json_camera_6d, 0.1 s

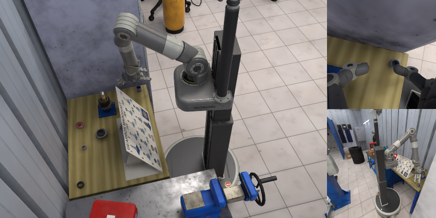R -217 -181 2014, -13 26 96, 92 -33 21, 51, tips 0 -38 160, 30 124 157, 0 36 163, -30 122 159. Base. Camera 1513, -6 -65 -76
{"arm": {"position": [-0.217, -0.181, 2.014], "rotation": [-0.370, -0.908, 0.197, 0.920, -0.329, 0.213], "gripper": 0.051, "thumb": [0.000, -0.038, 0.160], "index": [0.030, 0.124, 0.157], "middle": [0.000, 0.036, 0.163], "ring": [-0.030, 0.122, 0.159]}, "base": [0.000, 0.000, 0.000]}

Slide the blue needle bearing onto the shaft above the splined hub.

{"arm": {"position": [-0.190, -0.176, 2.047], "rotation": [-0.311, -0.940, 0.139, 0.942, -0.286, 0.175], "gripper": 0.050, "thumb": [0.000, -0.038, 0.160], "index": [0.030, 0.124, 0.157], "middle": [0.000, 0.036, 0.163], "ring": [-0.030, 0.126, 0.156]}, "base": [0.000, 0.000, 0.000]}
